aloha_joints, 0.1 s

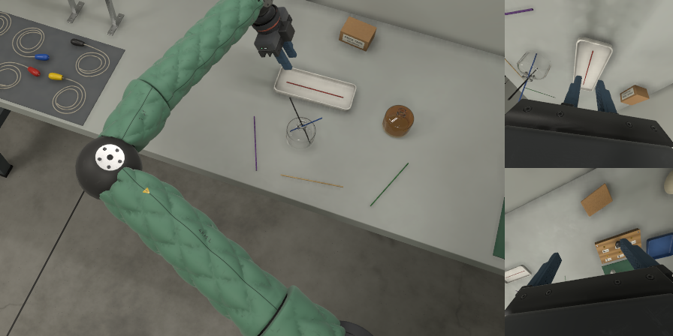R joints 111 12 -94 67 -72 98 -125, 893 67 255, 0 0 -100, 0 -100 0, 110. L joints -26 105 23 92 129 -78 -76, 693 641 103, 7 -44 -90, 99 16 0, 28. Torso joints 447. Camera -127 320 1309, 39 20 -90, 46 -89 1
[-0.450, 1.840, 0.402, 1.604, 2.254, -1.369, -1.331, 0.25, 1.935, 0.215, -1.639, 1.166, -1.251, 1.713, -2.180, 1.00, 0.447]

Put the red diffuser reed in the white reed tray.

[-0.422, 1.850, 0.409, 1.577, 2.268, -1.418, -1.332, 0.25, 1.935, 0.214, -1.640, 1.164, -1.251, 1.713, -2.181, 1.00, 0.447]
